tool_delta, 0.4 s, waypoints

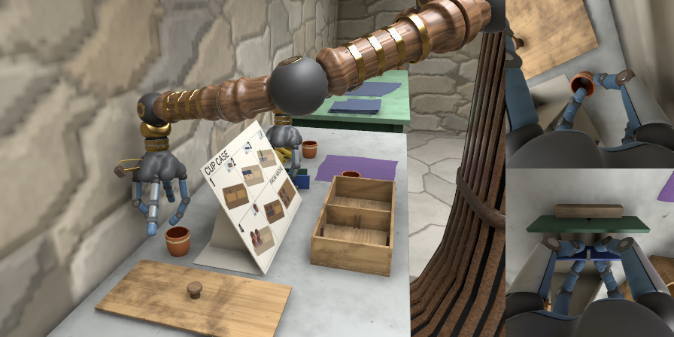R 86 573 1323, -2 98 -17, 62 -12 -77, 33, tips 0 -27 179, 26 0 179, 0 26 179, -26 0 179. L -246 524 956, 1 98 -20, -100 1 -4, 26, tips 0 23 179, 146 0 158, 0 -23 179, -146 0 158. Base. Camera 624, -1 38 93, 100 3 0

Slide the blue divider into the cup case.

R500500500500500501487t500508500i493500500m500493500r507500500 L500500500500500500499t500500500i501500500m500500500r499500500
